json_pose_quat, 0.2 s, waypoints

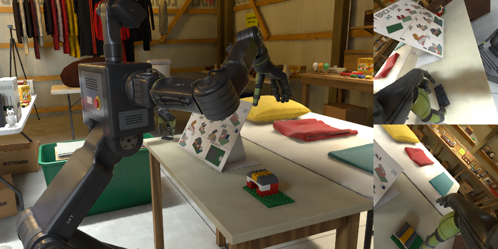R 377 -398 310, 0 0 -100, 100 0 0, 96, tips 15 -12 123, 21 106 124, 4 106 125, -13 107 122, -28 104 102. L 447 369 31, 1 0 -100, -30 96 0, 44, tips 15 -6 120, 15 -88 121, 6 -43 74, -10 -40 66, -21 -39 60. Base. Camera -461 -1135 496, 55 80 -23, 82 -58 -3
{"right": {"position": [0.377, -0.398, 0.310], "rotation": [0.001, -0.707, -0.707, 0.001], "gripper": 0.096, "thumb": [0.015, -0.012, 0.123], "index": [0.021, 0.106, 0.124], "middle": [0.004, 0.106, 0.125], "ring": [-0.013, 0.107, 0.122], "little": [-0.028, 0.104, 0.102]}, "left": {"position": [0.447, 0.369, 0.031], "rotation": [0.003, -0.150, 0.989, 0.001], "gripper": 0.044, "thumb": [0.015, -0.006, 0.120], "index": [0.015, -0.088, 0.121], "middle": [0.006, -0.043, 0.074], "ring": [-0.010, -0.040, 0.066], "little": [-0.021, -0.039, 0.060]}, "base": [0.000, 0.000, 0.000]}

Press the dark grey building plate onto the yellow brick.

{"left": {"position": [0.448, 0.369, 0.014], "rotation": [0.004, -0.150, 0.989, 0.000], "thumb": [0.014, -0.006, 0.121]}}
